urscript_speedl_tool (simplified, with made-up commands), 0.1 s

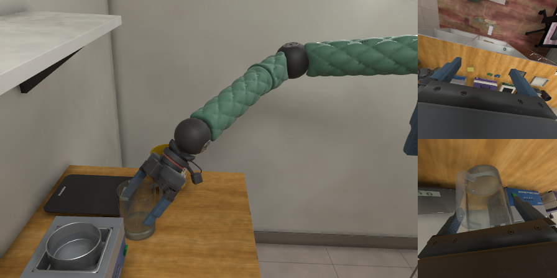R -142 499 603, -58 71 -40, 57 0 -82, 110. L 219 145 228, 0 100 0, -1 0 -100, 110. Camera 576, 2 46 89, 100 -5 0

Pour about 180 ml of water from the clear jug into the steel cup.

right: speedl(in_tool([0.000, 0.000, 0.000, 0.00, 0.00, 0.00]), a=5)
right: rq_move(0)
left: speedl(in_tool([0.000, 0.000, 0.000, 0.00, 0.00, 0.00]), a=5)
left: rq_move(0)
